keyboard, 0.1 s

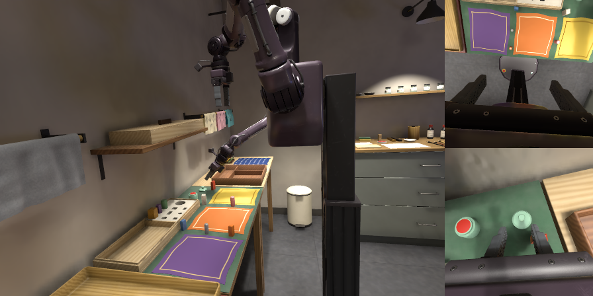R -114 425 1488, -59 77 26, 40 0 92, 41. L 3 -7 996, 0 100 0, 27 0 96, 110. Base. Camera 519, -1 17 99, 100 7 0

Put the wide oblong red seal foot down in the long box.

R> d5 f6 w9
